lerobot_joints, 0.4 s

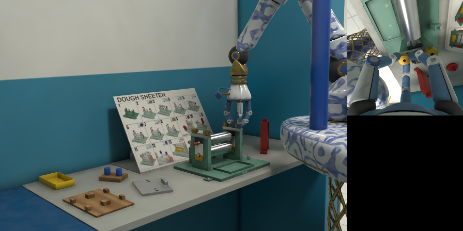R joints -67 19 -10 129 7 32 65, 244 292 150, 0 1 -100, 97 -25 -1, 18, tips 0 -19 145, 16 6 145, -10 10 144. Torso joints 589. Base. Camera -1122 774 407, 97 -17 -15, -18 -98 -3
{"j1.pos": -66.9, "j2.pos": 18.9, "j3.pos": -10.5, "j4.pos": 129.5, "j5.pos": 7.1, "j6.pos": 32.0, "j7.pos": 65.1, "grip.pos": 12, "thumb_x.pos": 0.0, "thumb_y.pos": -18.9, "thumb_z.pos": 145.2, "index_x.pos": 15.8, "index_y.pos": 6.0, "index_z.pos": 144.6, "middle_x.pos": -10.5, "middle_y.pos": 10.0, "middle_z.pos": 144.2, "t1.pos": 589.0, "forward.pos": 0.0, "left.pos": 0.0, "turn_left.pos": 0.0}

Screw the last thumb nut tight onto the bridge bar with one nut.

{"j1.pos": -67.1, "j2.pos": 18.9, "j3.pos": -10.6, "j4.pos": 129.5, "j5.pos": 7.0, "j6.pos": 32.0, "j7.pos": 65.6, "grip.pos": 18, "thumb_x.pos": 0.0, "thumb_y.pos": -23.1, "thumb_z.pos": 145.6, "index_x.pos": 19.2, "index_y.pos": 8.0, "index_z.pos": 145.1, "middle_x.pos": -14.6, "middle_y.pos": 12.1, "middle_z.pos": 144.6, "t1.pos": 588.9, "forward.pos": 0.0, "left.pos": 0.1, "turn_left.pos": 0.0}
